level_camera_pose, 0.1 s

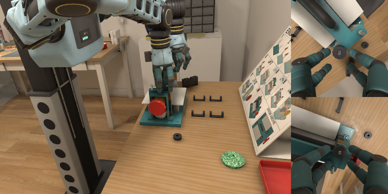R 29 314 678, 0 100 0, 10 0 -100, 35, tips 19 -25 131, 19 25 131, -19 25 131, -19 -25 131. L 98 315 853, 0 100 -1, -52 1 85, 34, tips 18 25 131, 19 -25 131, -19 -25 131, -19 25 131. Base. Camera 1257, -5 46 89, 99 10 0
R507579420500600500510500400035t500500500i500500500m500500500r500500500 L524579463500600499448501585034t500500500i500500500m500500500r500500500 B500500500

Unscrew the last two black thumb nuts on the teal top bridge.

R506578420500600500488500401025t500505500i500495500m500495500r500505500 L525579462499600499469500595025t500495500i500504500m500504500r500495500
